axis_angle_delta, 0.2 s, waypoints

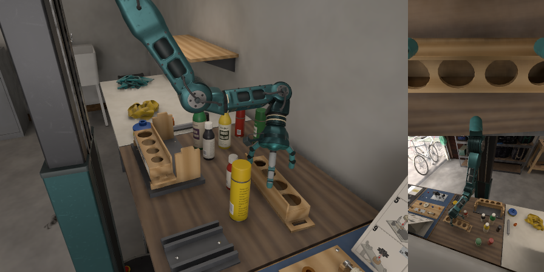R 466 -89 96, 0 0 -100, 49 87 0, 138, tips 0 -77 152, 67 39 153, -67 39 153. Base. Camera 61 -741 619, 24 85 -47, 96 -28 -1

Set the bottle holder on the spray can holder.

position: 0.0 0.0 -3.6; rotation: 0.28 -0.95 0.09 0.1; gripper: 13.8; thumb: 0.0 0.0 0.0; index: 0.0 0.0 0.0; middle: 0.0 0.1 0.0
base: 0.0 0.0 0.0
